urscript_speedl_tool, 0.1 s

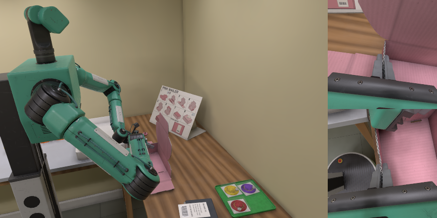R -186 757 1141, -12 87 49, 96 -2 27, 3. L -114 758 1289, 83 52 22, 27 -2 -96, 3. Base. Camera 807, -2 37 93, 100 5 0

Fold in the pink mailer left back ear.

speedl(in_tool([0.000, 0.000, 0.000, 0.00, 0.00, 0.00]), a=5) # right
rq_move(255) # right
speedl(in_tool([-0.005, -0.002, 0.000, 0.00, 0.00, 0.00]), a=5) # left
rq_move(254) # left
set_base([0.000, 0.000, 0.00])
